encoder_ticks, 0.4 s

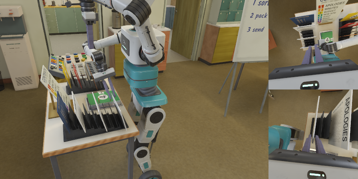R joints 74 9 -85 109 -93 73 7, 257 126 940, -25 38 -89, 97 6 -24, 18. L joints 150 31 -111 94 -40 101 -118, 361 146 1267, 0 0 -100, 6 -100 0, 14. Torso joints 398. Base. Camera 425 1107 1540, -26 -83 -49, -96 29 3
2887,2147,1079,3290,988,2879,2127,18,3750,2404,786,3120,1590,3193,701,14,398,0,0,2048

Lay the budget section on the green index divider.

2887,2147,1079,3290,988,2879,2127,0,3750,2404,786,3120,1589,3193,701,14,398,0,0,2048
